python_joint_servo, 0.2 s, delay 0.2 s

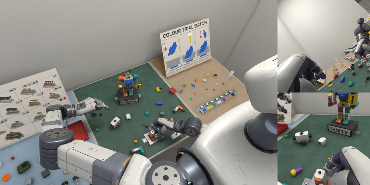R joints -19 13 -29 115 12 -39 40, 364 15 44, 3 65 -76, 100 0 3, 7, tips 15 32 124, 15 63 125, 7 46 62, -10 43 56, -22 42 51. L joints 71 38 -116 46 8 88 53, 543 206 152, -11 -69 -71, 12 70 -70, 25, tips 15 -19 124, 15 -74 126, 7 -44 74, -10 -40 66, -22 -39 60. Torso joints 804. Base. Camera 40 340 960, 51 -34 -79, -50 -87 5
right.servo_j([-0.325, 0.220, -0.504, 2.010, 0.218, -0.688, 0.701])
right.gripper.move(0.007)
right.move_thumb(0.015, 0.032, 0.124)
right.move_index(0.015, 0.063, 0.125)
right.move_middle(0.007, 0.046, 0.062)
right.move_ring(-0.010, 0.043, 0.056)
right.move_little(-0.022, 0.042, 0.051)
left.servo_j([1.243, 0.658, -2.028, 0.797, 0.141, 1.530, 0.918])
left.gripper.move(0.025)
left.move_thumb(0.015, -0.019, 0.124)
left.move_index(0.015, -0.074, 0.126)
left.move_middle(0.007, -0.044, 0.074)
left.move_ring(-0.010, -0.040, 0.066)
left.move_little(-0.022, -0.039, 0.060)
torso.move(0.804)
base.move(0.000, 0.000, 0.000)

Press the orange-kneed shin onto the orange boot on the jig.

right.servo_j([-0.324, 0.221, -0.505, 1.997, 0.220, -0.676, 0.699])
right.gripper.move(0.000)
right.move_thumb(0.019, 0.067, 0.108)
right.move_index(0.022, 0.030, 0.108)
right.move_middle(0.007, 0.045, 0.063)
right.move_little(-0.021, 0.042, 0.051)
left.servo_j([1.243, 0.659, -2.028, 0.798, 0.141, 1.530, 0.918])
left.gripper.move(0.024)
left.move_thumb(0.015, -0.020, 0.124)
left.move_little(-0.021, -0.039, 0.059)
